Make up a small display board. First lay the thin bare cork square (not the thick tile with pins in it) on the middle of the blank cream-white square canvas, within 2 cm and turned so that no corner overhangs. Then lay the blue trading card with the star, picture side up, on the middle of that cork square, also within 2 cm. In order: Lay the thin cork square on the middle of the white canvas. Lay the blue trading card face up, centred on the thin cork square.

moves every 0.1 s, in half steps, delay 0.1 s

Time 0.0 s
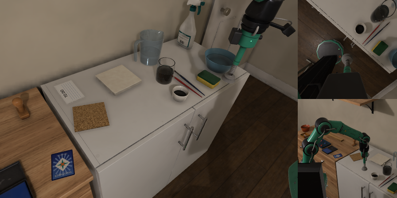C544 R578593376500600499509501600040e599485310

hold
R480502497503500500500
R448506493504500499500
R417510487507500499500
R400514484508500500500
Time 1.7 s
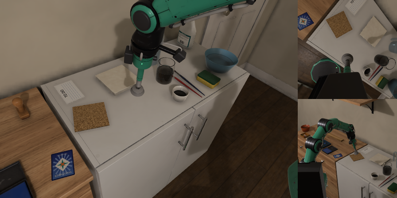C544 R498604365494598521510479597040e562503310

R398514485507498507500
R405512487506500509500
R418512488506500509500
R434508490506500509500
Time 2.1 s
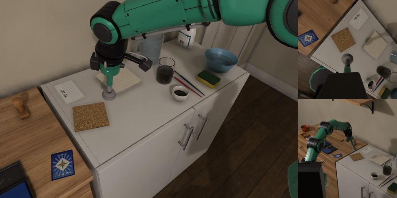C544 R478607362489596526511475596040e551514309

R452504491
R468502496503500503500
R482502498503498503500
R493500499
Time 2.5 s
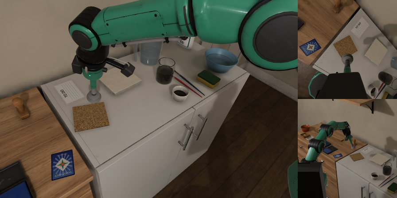C544 R469609361487595528511474596040e547519308

hold
R503498500
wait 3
R504498501
hold
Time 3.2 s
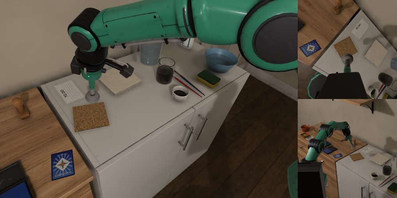C544 R469608360486595528511473596040e547519308

hold
hold
R503502500
R503516500e499520501
R503534500e499538501
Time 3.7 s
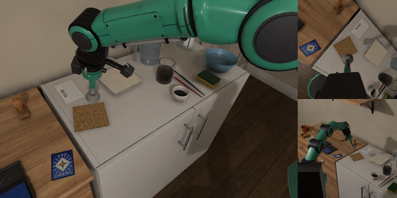C544 R469609361486595528511473596040e547520308

R503548500e499548501
R501548501e497546503
R503546500e497544503
R503540500e499542501
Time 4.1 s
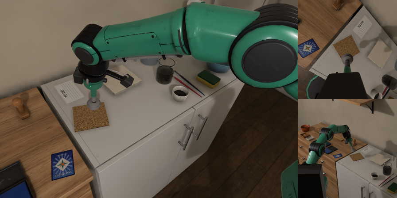C544 R470619361487595528511473596040e547530309

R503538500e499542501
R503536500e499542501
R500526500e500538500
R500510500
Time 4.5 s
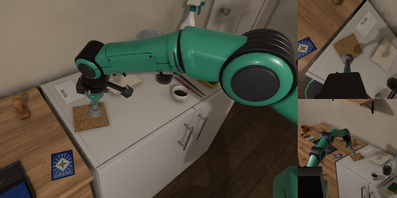C544 R470628361487595528511473596040e547538308

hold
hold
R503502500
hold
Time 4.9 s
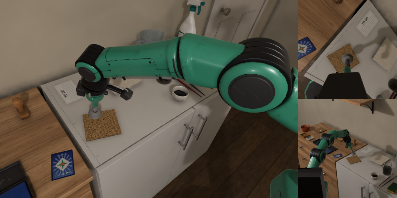C544 R469628361486595528511473596040e547539308

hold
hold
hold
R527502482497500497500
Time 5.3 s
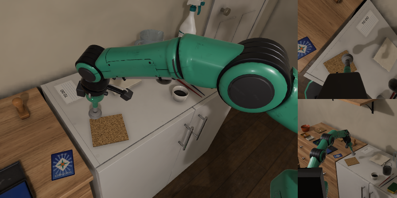C544 R469628361486595528511473596040e547539308

R550508465496502496500
R560508458496502493500
R557510458496500493500
R548508464496500493500
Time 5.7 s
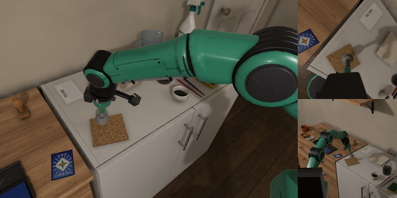C544 R479630354490596526510475596040e552530305

R541508471
R533506479497500497500
R524502485497500497500
R513500493
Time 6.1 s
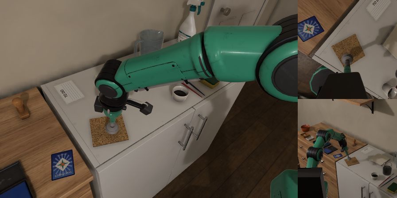C544 R487631348493597524510477597040e555526303

hold
hold
hold
R500520503
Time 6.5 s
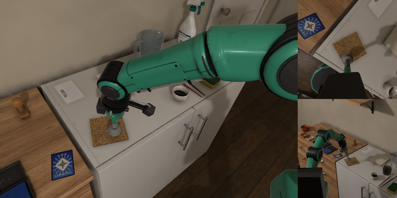C544 R487632347493597523510477597040e555526303

R497540506
R497548508
R497538508
R500530508500500500500
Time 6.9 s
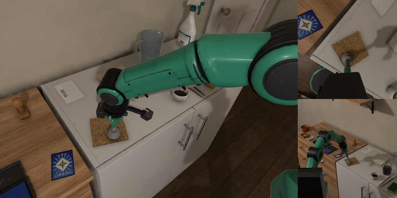C544 R487639348494597523510477597040e552531305

R500522506
R503516503
R503512500
hold
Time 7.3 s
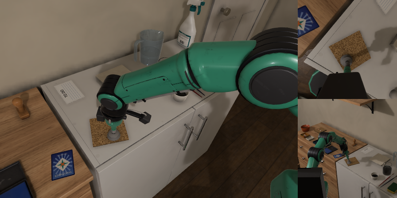C544 R486643350494597523510477597040e551533306

hold
R503502500500500500460
hold
hold
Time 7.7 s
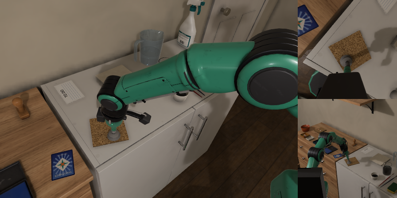C544 R486644350494597523510478597040e551533306

hold
hold
hold
R497502503
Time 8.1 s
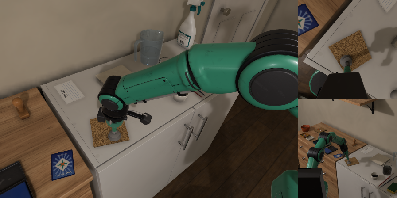C544 R487644349494597523510478597000e551534306

hold
hold
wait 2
R496502501
R494504503
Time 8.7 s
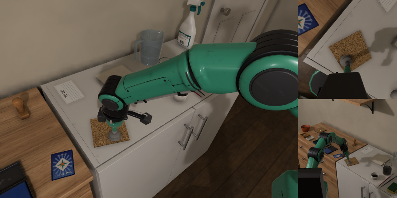C544 R487644349494597522510478597000e551534306

R494504503
hold
R497504503
hold
R499500501
R499480496
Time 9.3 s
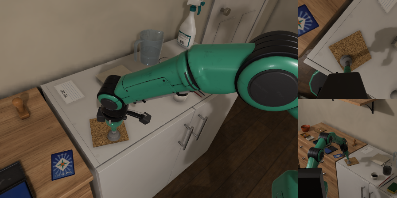C544 R486644349494597522510478597000e550534306

R501452493
R503426500503496503500
R506418517503492503500
R505436554504488504500
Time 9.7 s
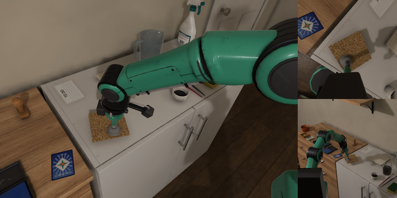C544 R487630350492597523507477597000e555526304

R502464588504484504500
R501488606506482506500
R501496609508482506500
R502500607510484507500
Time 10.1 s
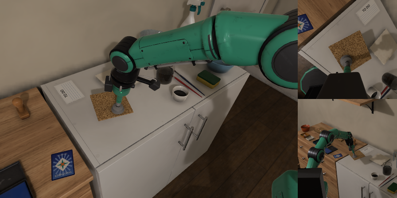C544 R488625369485596524496475597000e558528313

R501498609511484506500
R501500609511484506500
R501502609511484506500
R498500609513484507500
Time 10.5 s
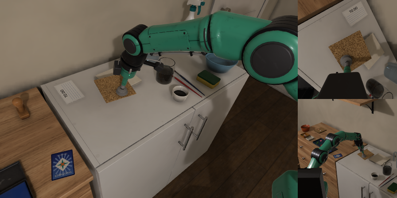C544 R489625392479594528485469594000e559536323

R499500607514484506500
R499502599514486506500
R499502588513488504500
R498500575510490504500
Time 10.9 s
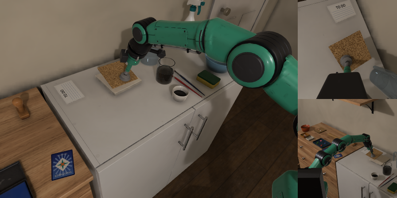C544 R490625412473591532476461589000e560548333

R497500562508492503500
R497502548508494503500
R497502534506496503500
hold
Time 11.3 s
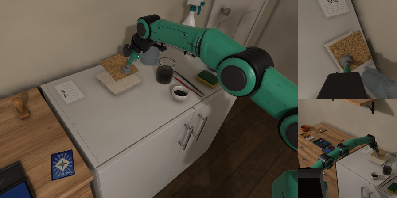C544 R490625421470589535473457586000e560558337

R496502510
R494502506501500501500
hold
hold
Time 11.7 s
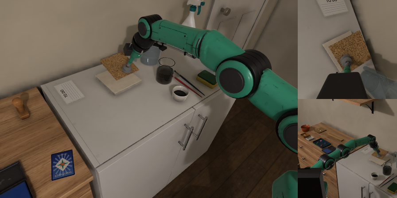C544 R490625422470589535473457586000e560558338

hold
hold
R494502506
R494502508
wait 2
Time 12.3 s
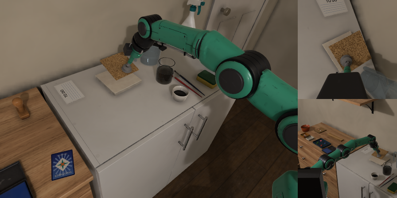C544 R490625422470589535473457586000e560559338

R494502506
hold
R493516507
R490540507500500500500
R490558507499500499500
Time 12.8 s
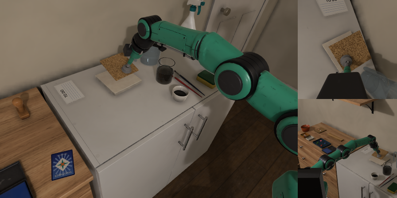C544 R490628422470589534473457586000e560563338

R490556507
R493546507
R493536507
R494526506
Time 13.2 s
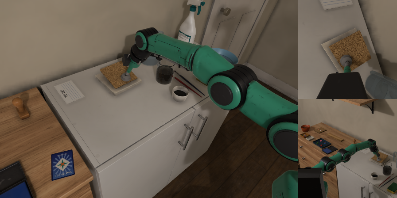C544 R489638422470589534472458586000e559570339

R496518507
R496520507499502499530
hold
hold
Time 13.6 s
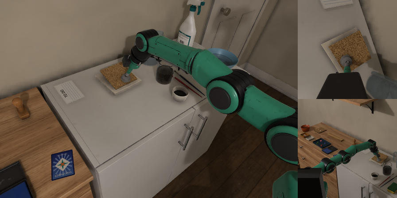C544 R489638422470589533473459587000e559574339

hold
hold
hold
hold
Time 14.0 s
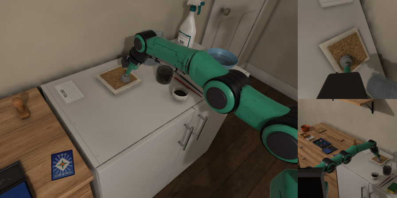C544 R488639423471590534473459587040e559574339

hold
hold
R506490492
R513472485
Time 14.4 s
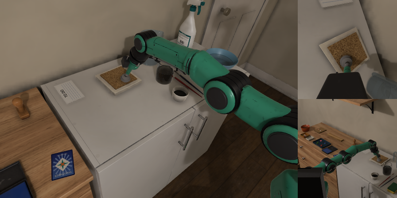C544 R488639423471590534473459587040e559570339

R514454469
R512440446499500499500
R499438422497500497500
R485460402496500496500
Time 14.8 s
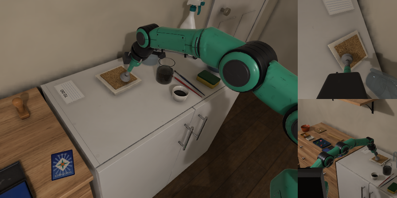C544 R490628413471590533473459587040e561547332

R471484391494500494500
R463496391494500494500
R461502392496500496500
R463502391494500497500
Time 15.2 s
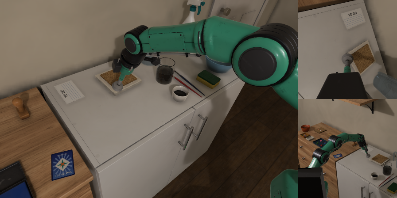C544 R482627390474592530471463588040e558537321

R463500391494500497500
R463502391496500496500
R460502391496500496500
R461502392
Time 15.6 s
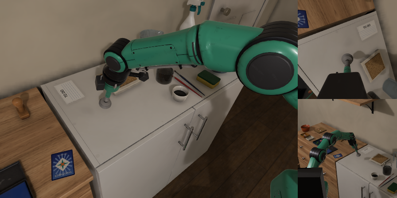C544 R474627367477593528471466589040e553533311

R463504391497500497500
R461502392497500497500
R461502392496500496500
R461502392
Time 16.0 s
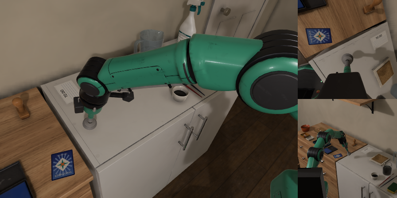C544 R465628344479594526470468590040e549533300

R463502396
R467502404499500499500
R469502415
R475502429499500499500
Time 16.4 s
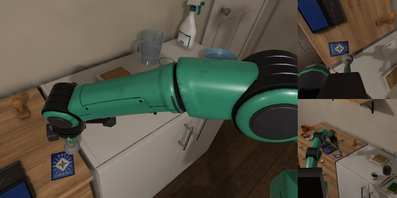C544 R457629323481595526470469590040e544536291

R482500448
R489498463
R496498479
R499498493
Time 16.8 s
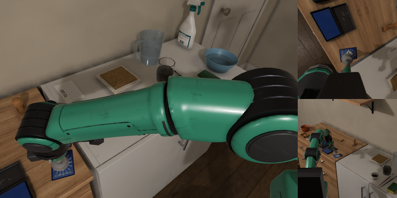C544 R454629314481595526469469590040e542538287

Re492494500
hold
Re493494501
Re493492501
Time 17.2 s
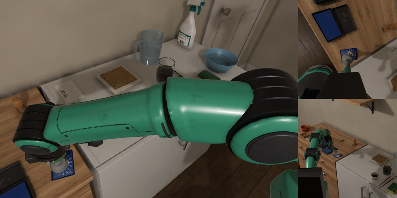C544 R454629314481595526469469590040e542538287

Re493492501
hold
R506498500
R508496500
R507494499
hold
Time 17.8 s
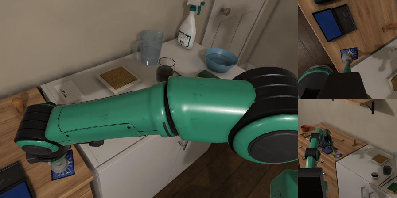C544 R455629314481595526469469590040e542536287

hold
hold
R499526510499500496500
R494552517499500493500
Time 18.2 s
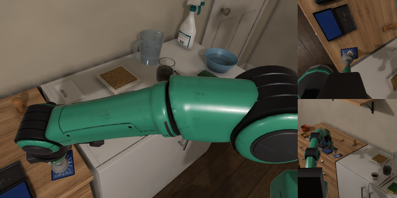C544 R454630314482595525469470590040e541538287

R493564518499500493500
R493550516
R497540514499500499500
R499528510
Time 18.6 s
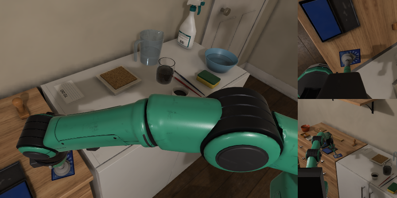C544 R453642317486596525468472590040e537549289

R500518506
R500512503
hold
hold
